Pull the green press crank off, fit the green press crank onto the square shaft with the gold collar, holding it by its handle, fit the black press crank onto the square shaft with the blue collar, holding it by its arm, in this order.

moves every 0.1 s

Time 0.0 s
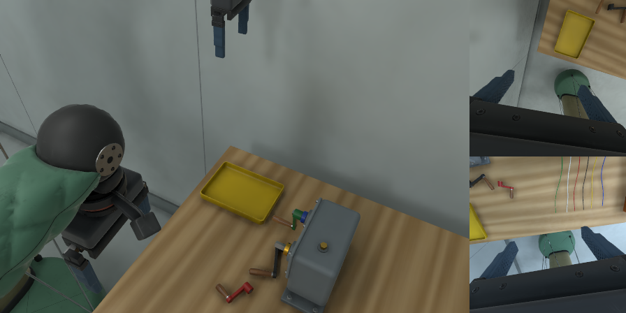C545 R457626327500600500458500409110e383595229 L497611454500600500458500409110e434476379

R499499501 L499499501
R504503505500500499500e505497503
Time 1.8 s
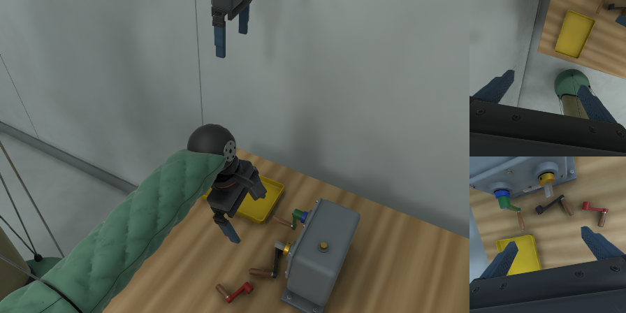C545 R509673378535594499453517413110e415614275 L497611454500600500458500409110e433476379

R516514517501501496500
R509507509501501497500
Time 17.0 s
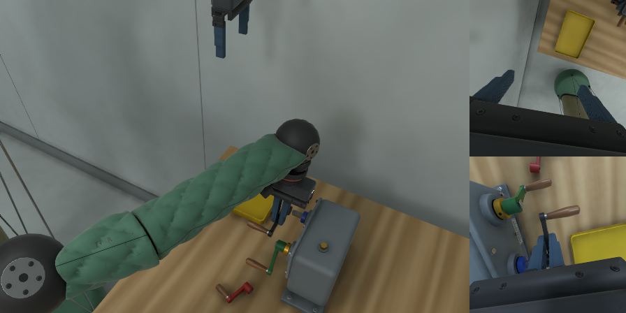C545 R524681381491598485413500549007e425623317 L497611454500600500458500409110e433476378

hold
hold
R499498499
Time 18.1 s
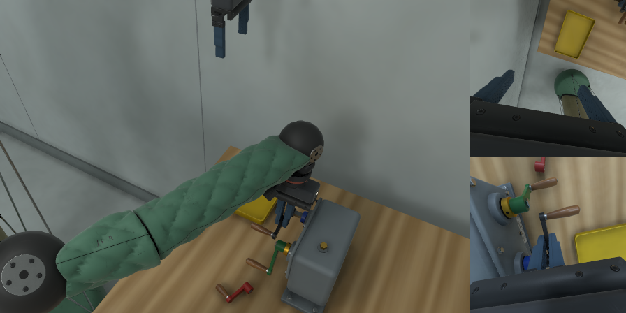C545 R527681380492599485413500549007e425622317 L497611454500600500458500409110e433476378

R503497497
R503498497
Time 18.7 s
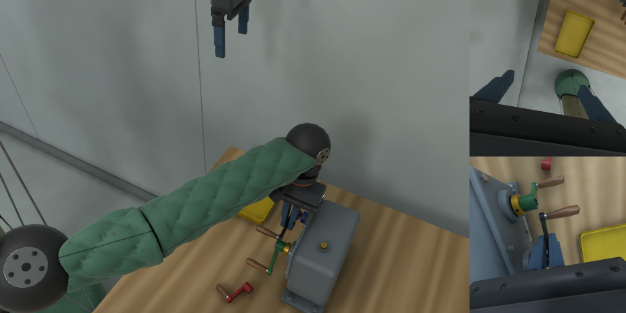C545 R530681378492598485413500549007e426620319 L497611454500600500458500409110e433476378

R504498497
R503498497
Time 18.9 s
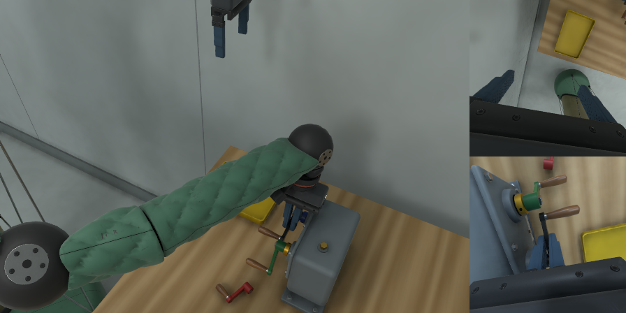C545 R531681378492598485413500549007e427619319 L497611454500600500458500409110e433476378

R498498499500500500500
R498498500
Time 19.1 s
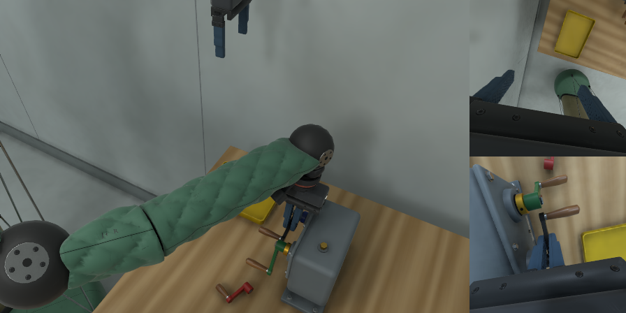C545 R531681378491598485413500549007e427619319 L497611454500600500458500409110e433476378

hold
hold
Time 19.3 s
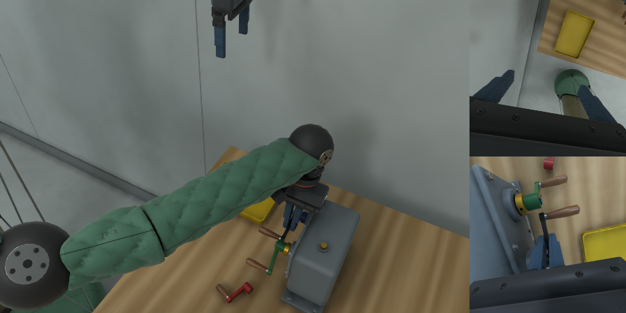C545 R531681378491598485413500549007e427619319 L497611454500600500458500409110e433476378

hold
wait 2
R498497500
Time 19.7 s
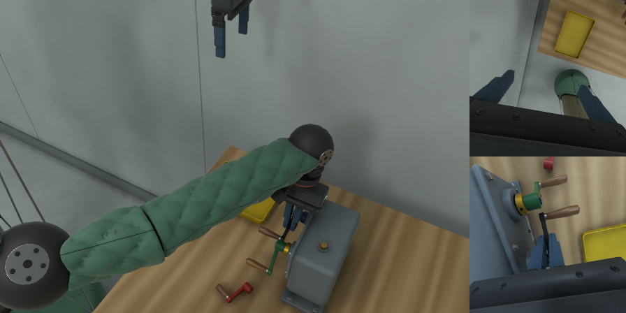C545 R531681378491598485413500549007e427619319 L497611454500600500458500409110e433476378

R498497501500501499500
hold
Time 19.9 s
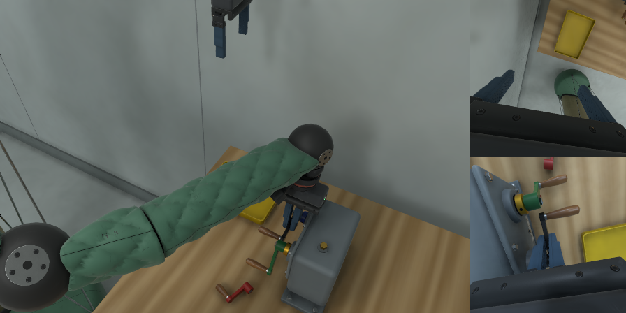C545 R531681378492599485413501549007e427619319 L497611454500600500458500409110e433476378

hold
R498497501500500500500
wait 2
R499497500
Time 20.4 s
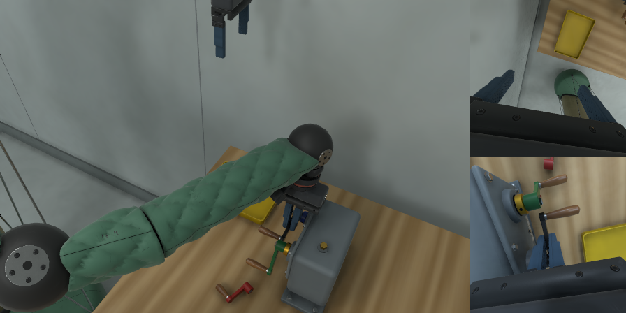C545 R531681378492598485413501549007e427619319 L497611454500600500458500409110e433476378

R500497499500501500510
R500497499500501500509
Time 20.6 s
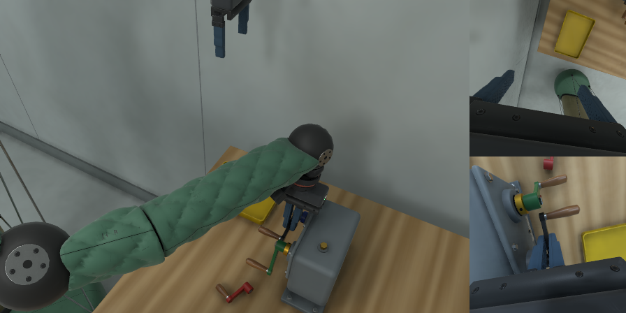C545 R531681378492598485413500550007e427619319 L497611454500600500458500409110e433476378

hold
R500497500
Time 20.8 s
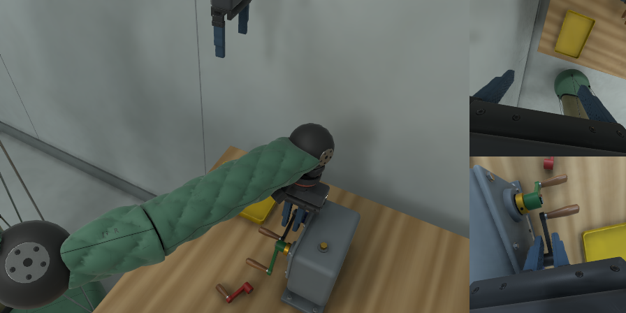C545 R531681378492598485413500550016e427619320 L497611454500600500458500409110e433476378

R499497500
R498490501
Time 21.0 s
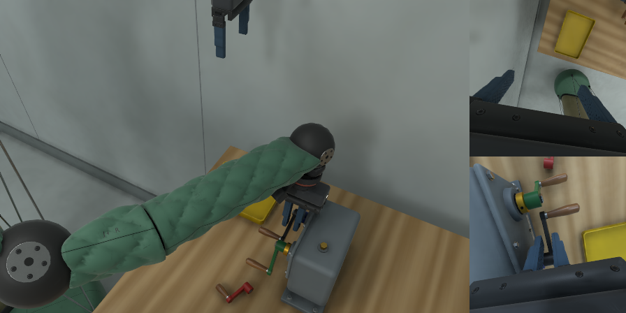C545 R531680378492598485413500550016e427619320 L497611454500600500458500409110e433476378

R497481502
R495472505
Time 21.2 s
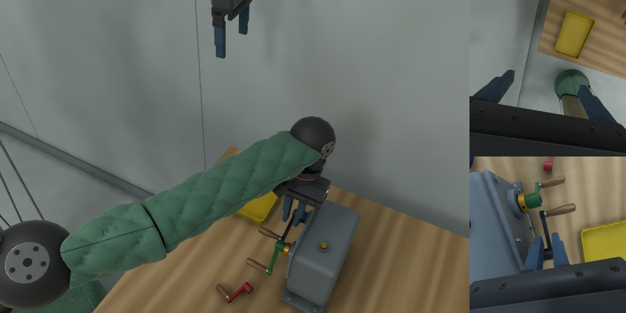C545 R531675379492598485413500550016e428618319 L497611454500600500458500409110e433476378

R493467507500499500500
R490467508
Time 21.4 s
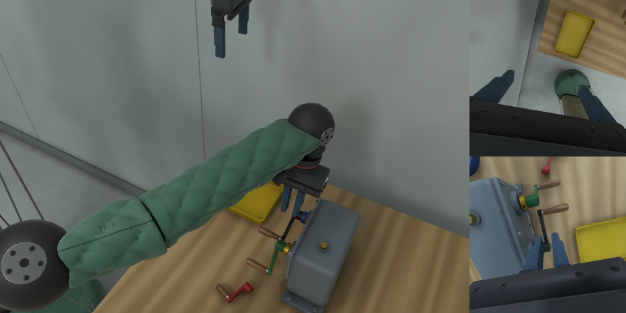C545 R529668380492598485413501549016e428615317 L497611454500600500458500409110e433476378

R489469507e507481497
R491477505e506480496
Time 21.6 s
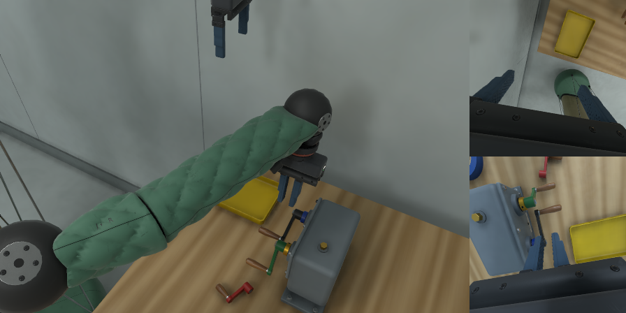C545 R527662382492598484413501549016e429612315 L497611454500600500458500409110e433476378

R493483504e506483500
hold
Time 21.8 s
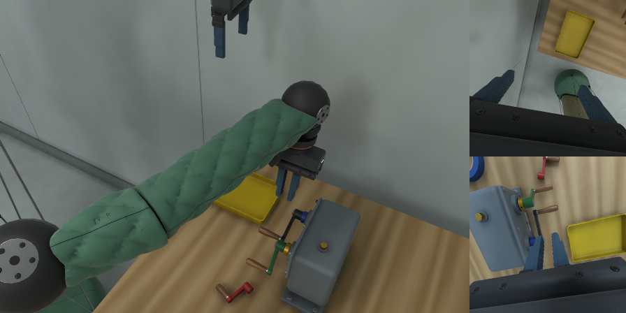C545 R526660383492598484413501549016e430609313 L497611454500600500458500409110e433476378

R498496500
hold
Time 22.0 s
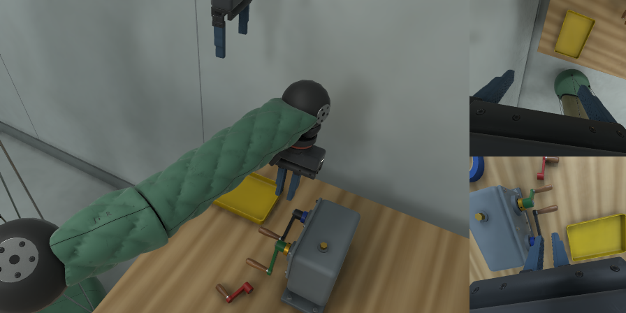C545 R526660383492598485413500549016e430608313 L497611454500600500458500409110e433476378

hold
hold
